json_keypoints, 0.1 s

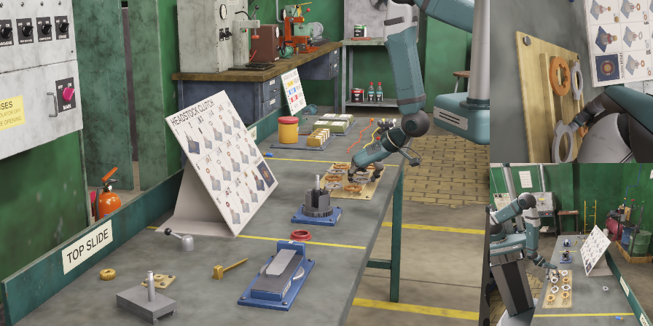R 343 308 18, 57 -3 -82, 6 100 0, 30, tips 15 16 124, 15 77 126, 6 44 69. Base. Camera -1414 890 543, 96 -13 -25, -14 -99 -2
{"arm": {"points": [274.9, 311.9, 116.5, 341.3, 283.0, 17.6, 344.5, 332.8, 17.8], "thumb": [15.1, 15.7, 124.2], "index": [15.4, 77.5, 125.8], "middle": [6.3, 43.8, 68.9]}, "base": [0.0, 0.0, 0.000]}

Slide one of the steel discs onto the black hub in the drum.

{"arm": {"points": [279.4, 314.5, 119.9, 341.0, 291.3, 18.1, 344.2, 326.2, 18.2], "thumb": [15.1, 19.0, 123.9], "index": [15.9, 73.5, 125.5], "middle": [6.2, 43.8, 68.3]}, "base": [-0.1, 0.0, 0.000]}
